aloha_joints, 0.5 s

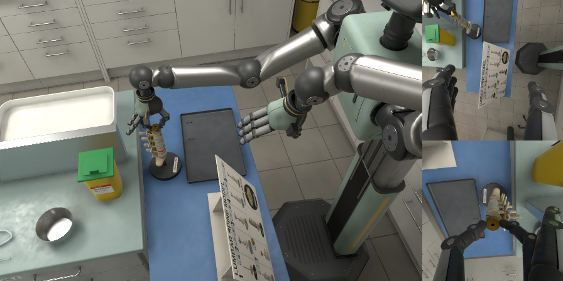R joints 60 -7 -1 47 -9 -108 14, 734 -143 284, -1 -1 -100, 100 2 -1, 21, tips 0 -20 144, 23 94 136, 0 19 146, -23 91 139. L joints 1 143 34 138 -33 38 -172, 394 148 541, 25 -26 -93, -97 -4 -25, 126, tips 0 76 145, 23 -74 147, 0 -74 147, -23 -74 147. Torso joints 934. Base. Camera 572 717 1274, -3 -61 -79, -99 10 -4
[0.024, 2.491, 0.585, 2.403, -0.579, 0.658, -3.004, 1.00, 0.000, 0.076, 0.145, 0.023, -0.074, 0.147, 0.000, -0.074, 0.147, -0.023, -0.074, 0.147, 1.048, -0.122, -0.021, 0.815, -0.152, -1.881, 0.246, 0.17, 0.000, -0.020, 0.144, 0.023, 0.094, 0.136, 0.000, 0.019, 0.146, -0.023, 0.091, 0.139, 0.934, 0.000, 0.000, 0.000]

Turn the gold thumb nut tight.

[0.026, 2.490, 0.585, 2.405, -0.579, 0.659, -3.003, 1.00, 0.000, 0.076, 0.145, 0.023, -0.074, 0.147, 0.000, -0.074, 0.147, -0.023, -0.074, 0.147, 1.049, -0.110, -0.186, 0.812, 0.353, -1.885, 0.904, 0.04, 0.000, -0.017, 0.143, 0.023, 0.096, 0.136, 0.000, 0.011, 0.144, -0.023, 0.096, 0.135, 0.934, 0.000, 0.000, 0.000]
